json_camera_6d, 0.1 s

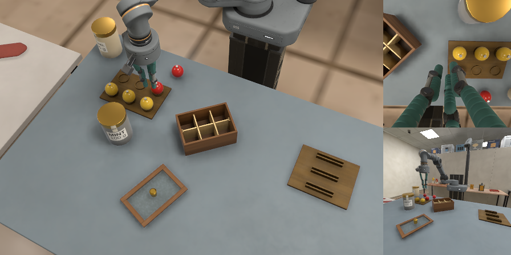R -134 -147 1209, 4 51 86, -96 27 -12, 17. Base. Camera 1142, -5 -51 -86
{"arm": {"position": [-0.134, -0.147, 1.209], "rotation": [0.291, 0.814, -0.503, -0.956, 0.269, -0.119], "gripper": 0.017}, "base": [0.000, 0.000, 0.000]}

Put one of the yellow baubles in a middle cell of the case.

{"arm": {"position": [-0.152, -0.144, 1.241], "rotation": [0.383, 0.783, -0.490, -0.923, 0.347, -0.167], "gripper": 0.024}, "base": [0.000, 0.000, 0.000]}
